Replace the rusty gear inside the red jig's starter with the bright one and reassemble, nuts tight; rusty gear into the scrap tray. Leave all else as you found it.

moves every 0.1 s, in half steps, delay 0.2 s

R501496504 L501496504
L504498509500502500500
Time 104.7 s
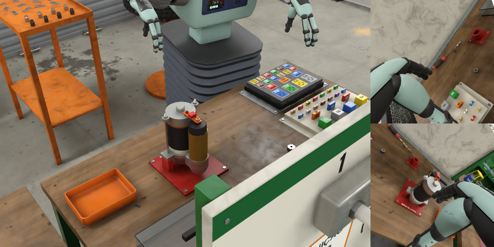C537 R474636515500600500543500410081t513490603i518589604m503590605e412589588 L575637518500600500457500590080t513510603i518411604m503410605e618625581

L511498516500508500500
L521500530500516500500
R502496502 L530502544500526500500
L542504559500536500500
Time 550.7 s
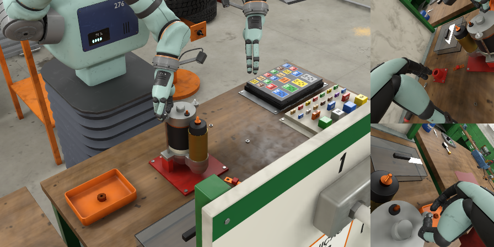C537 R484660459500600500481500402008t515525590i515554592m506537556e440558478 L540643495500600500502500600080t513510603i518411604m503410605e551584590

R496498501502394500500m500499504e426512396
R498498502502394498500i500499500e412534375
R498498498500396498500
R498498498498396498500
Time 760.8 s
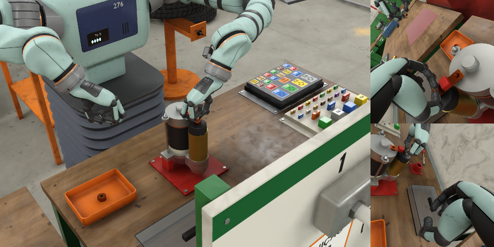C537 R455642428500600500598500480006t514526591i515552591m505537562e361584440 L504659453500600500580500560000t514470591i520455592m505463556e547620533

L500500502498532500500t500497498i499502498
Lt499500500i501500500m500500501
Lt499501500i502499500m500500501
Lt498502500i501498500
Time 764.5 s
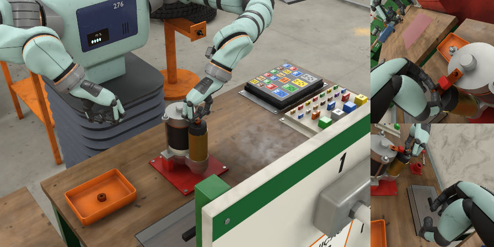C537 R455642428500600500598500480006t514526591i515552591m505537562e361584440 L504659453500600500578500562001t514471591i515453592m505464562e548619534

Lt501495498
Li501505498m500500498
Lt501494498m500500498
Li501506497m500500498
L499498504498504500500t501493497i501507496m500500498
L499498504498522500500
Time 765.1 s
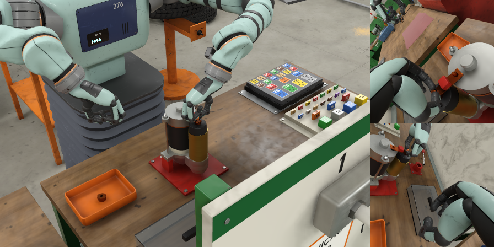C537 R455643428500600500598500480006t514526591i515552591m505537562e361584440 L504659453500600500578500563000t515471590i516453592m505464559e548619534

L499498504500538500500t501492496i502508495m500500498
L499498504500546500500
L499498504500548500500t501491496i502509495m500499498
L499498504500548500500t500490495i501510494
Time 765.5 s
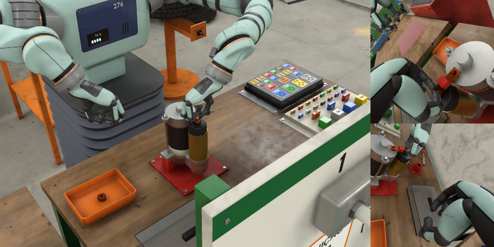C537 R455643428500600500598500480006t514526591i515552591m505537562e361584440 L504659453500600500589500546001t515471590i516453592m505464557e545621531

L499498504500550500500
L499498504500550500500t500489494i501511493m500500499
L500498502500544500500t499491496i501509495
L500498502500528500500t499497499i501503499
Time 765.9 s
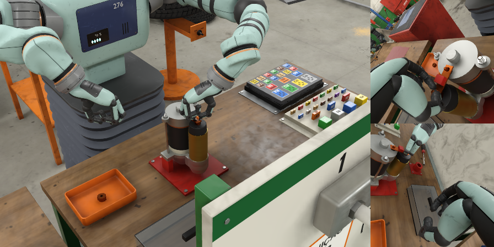C537 R455642428500600500598500480006t514526591i515552591m505537562e361584440 L504659453500600500599500511001t516471591i516452592m505463556e539621523

Lt499501500i501500500m500500501
Lt498502500i500498500m500500501
Lt498503500i500497500
Lt499503500i500497500
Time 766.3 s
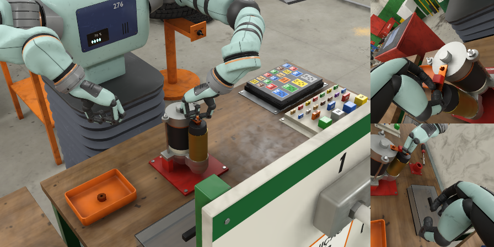C537 R455643428500600500598500480006t514526591i515552591m505537562e361584440 L504659453500600500600500494002t518472591i516452592m505463556e536621520

Lt500501500i501497500
Li501497500
hold
L499494506
L499490506i500498501
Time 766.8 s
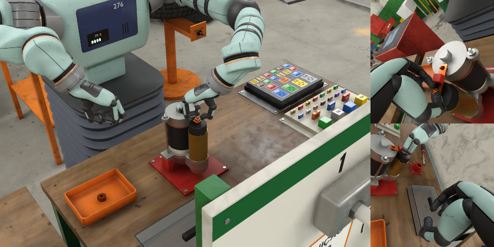C537 R455643428500600500598500480006t514526591i515552591m505537562e361584440 L504660453500600500600500494005t516474591i516449592m505463556e536621520

L499482506
L499474506
L501470506i500498500m500500501
L501470504t499500500i499499499m500500503
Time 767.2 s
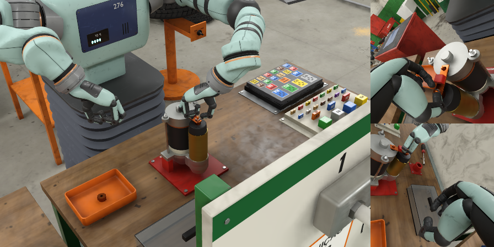C537 R455642428500600500598500480006t514526591i515552591m505537562e361584440 L504657453500600500600500494006t516474591i516448592m505463556e537619520

L500476502i499500499m500500504
L500482502m500500504
Lm500500503
hold
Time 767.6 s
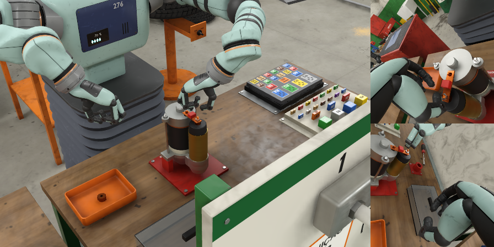C537 R455643428500600500598500480006t514526591i515552591m505537562e361584440 L504652453500600500600500494006t515474591i515447592m505463559e537616520

Lm500500502
hold
L501496504500498500500
L499496504500492500500
L499496508498480500500
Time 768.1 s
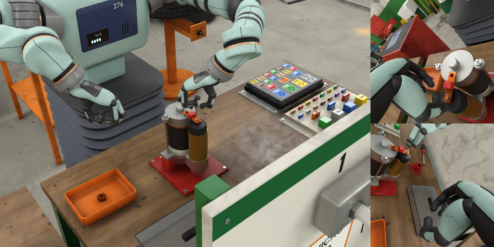C537 R455642428500600500598500480006t514526591i515552591m505537562e361584440 L504652453500600500600500494006t515474591i515447592m505463562e537616520

L500496512498462500500
L501496516500444500500
L502496521500430500500
L502498523500420502500
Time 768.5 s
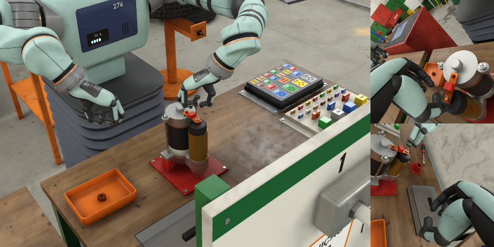C537 R455643428500600500598500480006t514526591i515552591m505537562e361584440 L504651454501600500599499516006t515474591i515447592m505463563e543617527

L500498522500416502500
L498498522500416502500
L498498522498416500500
L498498522500416500500e510456530
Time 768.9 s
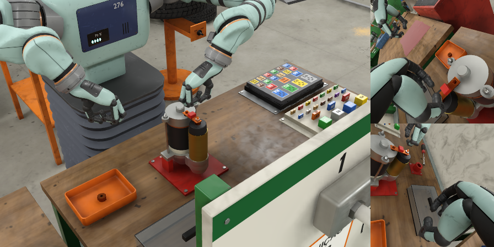C537 R455642428500600500598500480006t514526591i515552591m505537562e361584440 L504651459501600500572499570006t515474591i515447592m505463563e552612541

L498498520500416502500e502464513
L498498520500416502500
L500498520500414500500
L500496520500414500500
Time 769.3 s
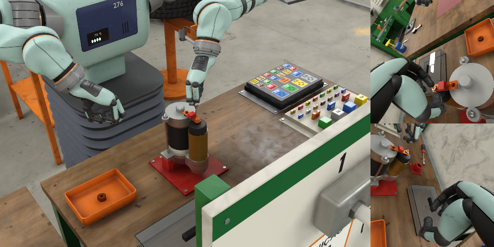C537 R455643428500600500598500480006t514526591i515552591m505537562e361584440 L503652463500600500517500599006t515474591i515447592m505463563e552603545

L498498520500414500500
L498498520500414500500
L498498522500412500500
L498498522500414498500
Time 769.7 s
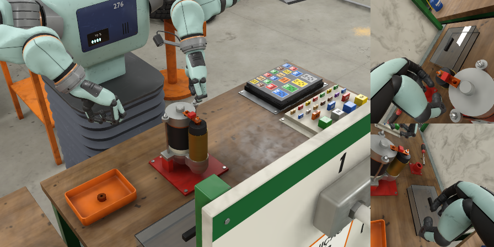C537 R455642428500600500598500480006t514526591i515552591m505537562e361584440 L504652467500600500454500589006t515474591i515447592m505463563e546592537

L498498520500414498500
L498498520502416500500
L498500522502422500500e415434464
L498502520502432500500e389414473
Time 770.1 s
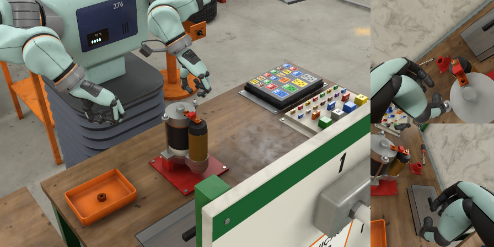C537 R455643428500600500598500480006t514526591i515552591m505537562e361584440 L503652472500600499407500537006t515474591i515447592m505463563e532579527

L500498512500452500500e397426485
L499494508500470500500e430458491
L501496506500486500500e467484494
L503498505500496500500
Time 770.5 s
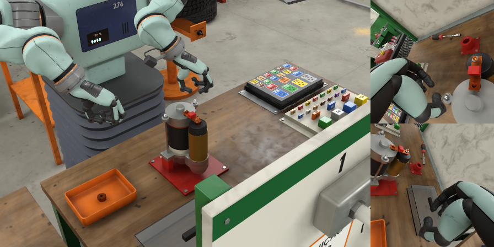C537 R455643428500600500598500480006t514526591i515552591m505537562e361584440 L503653474500600499400500502006t515474591i515447592m505463563e512564524

hold
hold
L498502502
L498508502500498500500
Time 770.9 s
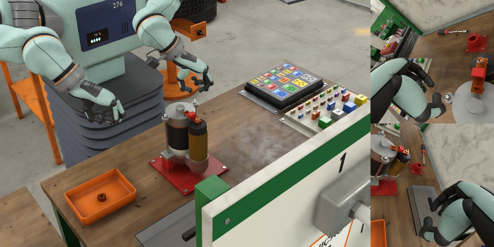C537 R456643428500600500598500480006t514526591i515552591m505537562e361584440 L503653474500600500400500498006t515474591i515447592m505463563e511563524

L499516504e490508488
L501524504e484508487
L502524502500500500500e485510485
L500522502e488510486
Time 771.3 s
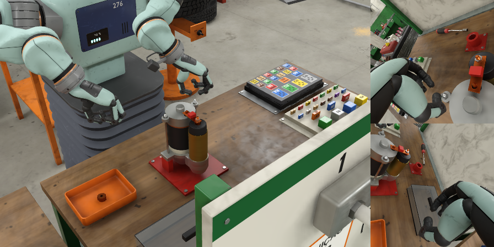C537 R455643428500600500598500480006t514526591i515552591m505537562e361584440 L503656474500600500400500497006t515474591i515447592m505463563e509564522

L499514504e492506490
L499506504t500498500i500503500
Lt499496500i500505500
Li500505500
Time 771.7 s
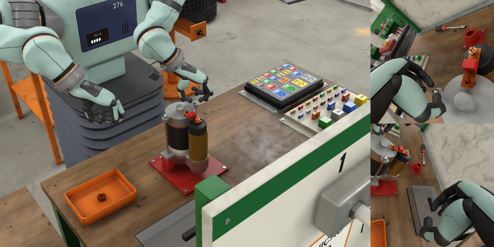C537 R455643428500600500598500480006t514526591i515552591m505537562e361584440 L503661474500600500400500497006t515474591i515447592m505463563e507566520

L501498504t499496500i500505500
Lt500499500i501505500
Lt500502500i501505500
Lt501498498i501503498m500500499
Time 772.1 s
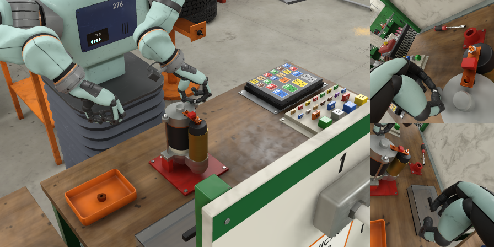C537 R455642428500600500598500480006t514526591i515552591m505537562e361584440 L503661474500600500400500497001t514471591i515453592m505463563e507566520

Lt501491495i501508495m500500497
Lt501492496i501505496
Lt501490496i501507496m500500497
L500498502500504500500i502508495m500500497
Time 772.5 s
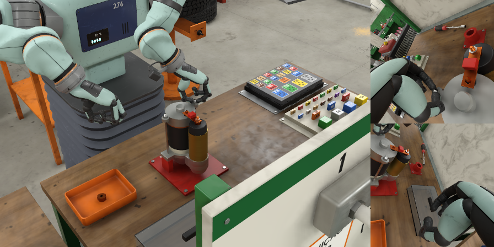C537 R455643428500600500598500480006t514526591i515552591m505537562e361584440 L503661474500600500400500496001t514472591i515453592m506463560e507566520

L500498502500522500500t501490495i502509495
L500498502500540500500t501489495i502510494m500500497
L500498502500550500500
L500498500500552500500t501489494i500511493m500500498
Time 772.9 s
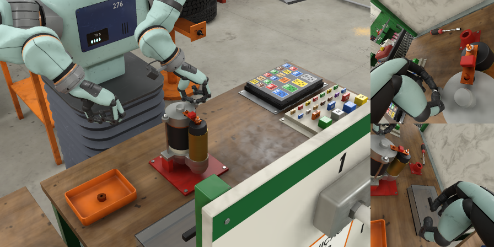C537 R455642428500600500598500480006t514526591i515552591m505537562e361584440 L503661474500600500401500512000t515471591i518453592m506463557e510565521

L500498502500552500500t501488493i500512493
L500498502500552500500
L500498502500552500500t502487492i501513492m500500499
L500498502500548500500t502489494i501511493
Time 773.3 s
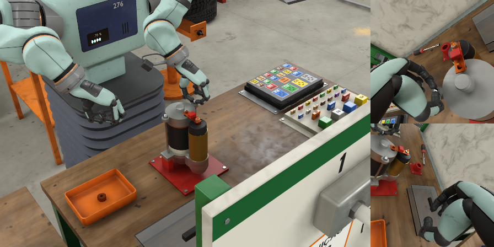C537 R455643428500600500598500480006t514526591i515552591m505537562e361584440 L503661474500600500413500549000t515471591i517453592m506463556e519566527

L500498502500530500500t500496498i500504498
L499498504t500501500i501500500m500500501
Li502498500m500500501
Lt500502500i501498500
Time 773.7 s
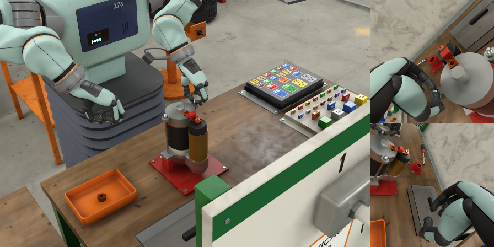C537 R455643428500600500598500480006t514526591i515552591m505537562e361584440 L503661474500600500427500568001t515471591i516453592m506463555e526568530

L499498504500500500500t500503500i501497500
Li500496500m500500502
L502498502i499496500m500501504
Lm500500505
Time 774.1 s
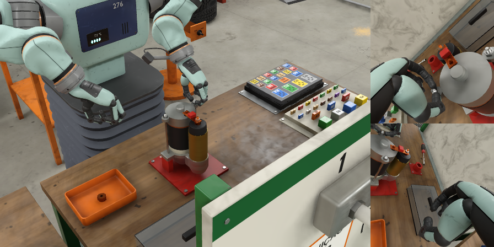C537 R455643428500600500598500480006t514526591i515552591m505537562e361584440 L503661474500600500427500568005t515474591i517450592m506463556e526568530

Lt500500499i498499500m500500504
Lm500500503
L499494504
L499490504
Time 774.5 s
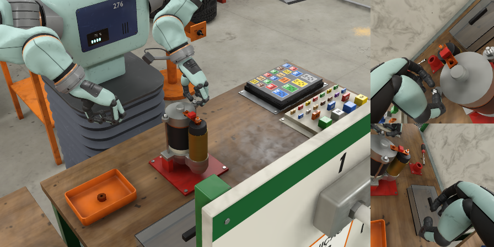C537 R455643428500600500598500480006t514526591i515552591m505537562e361584440 L503661474500600500427500568006t515474590i515447592m506463561e526568530

L500484502
L500476502
L501470504
L501470504
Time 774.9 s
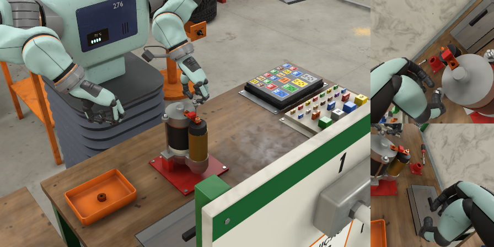C537 R455643428500600500598500480006t514526591i515552591m505537562e361584440 L503658474500600500427500568006t515474590i515447592m506464562e526567532

L500476502
L500482502
hold
hold
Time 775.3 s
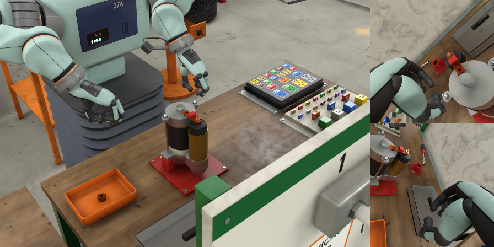C537 R455642428500600500598500480006t514526591i515552591m505537562e361584440 L503653474500600500427500568006t515474590i515447592m506464562e525564535

hold
hold
L501502504500496500500
L501508504500490500500
L501518504500484500500
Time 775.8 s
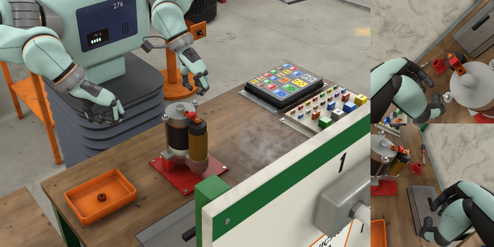C537 R455643428500600500598500480006t514526591i515552591m505537562e361584440 L503653474500600500426500567006t515474590i515447592m506464562e525564534

L500524502500484500500
L500524502500486500500
L499522504500490500500
L501514504
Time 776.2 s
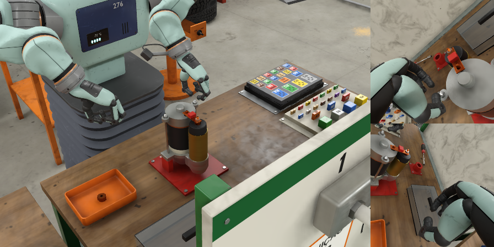C537 R455643428500600500598500480006t514526591i515552591m505537562e361584440 L503658474500600501419500558006t515474590i515447592m506464562e522566529

L501506504t500498501i500503500
Lt500496501i500506500
L500498502t500496500
Lt500496500i501506500
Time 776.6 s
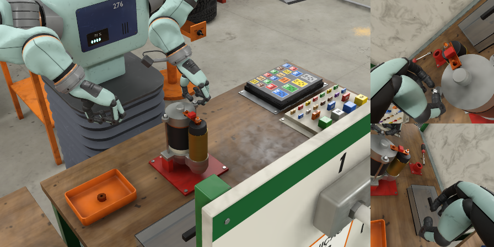C537 R455642428500600500598500480006t514526591i515552591m505537562e361584440 L503661474500600501418500557003t515473591i515450592m506464562e522567528

Li501506499
Lt501498498i501504497
Lm500500499
Lm500500498
L499496504498504500500t501495498i501506498
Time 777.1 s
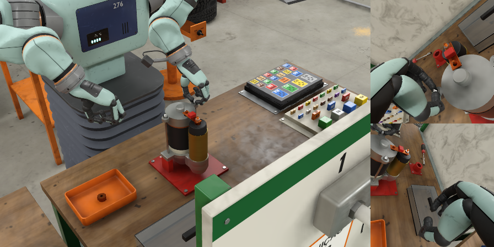C537 R455643428500600500598500480006t514526591i515552591m505537562e361584440 L503661474500600501418500557001t515471591i516453592m506464562e522567528

L499496504498526500500t501494498i501506498m500500498
L500496502500552500500i501507497m500500498
L500498502500562502500t500493497m500500498
L499500504500564502500t500492496i501508495m500500498
